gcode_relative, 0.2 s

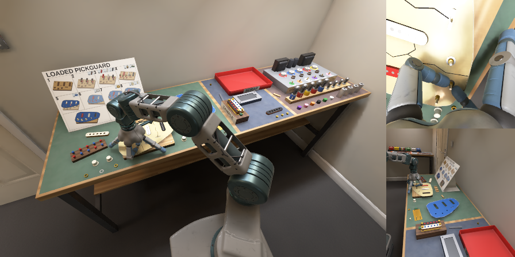R 527 290 13, 1 1 -100, -95 33 0, 12, tips 0 -15 127, 124 0 138, 0 16 127, -124 0 138. Base. Head -13 47. Camera 18 145 647, 67 -16 -73, -23 -97 0

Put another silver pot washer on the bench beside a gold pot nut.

G91 G1 X0.0 Y0.0 Z0.0 A0.0 B0.0 C0.0 S3.0
M100 (thumb) 0.0 4.7 0.0
M100 (middle) 0.0 -4.2 0.0
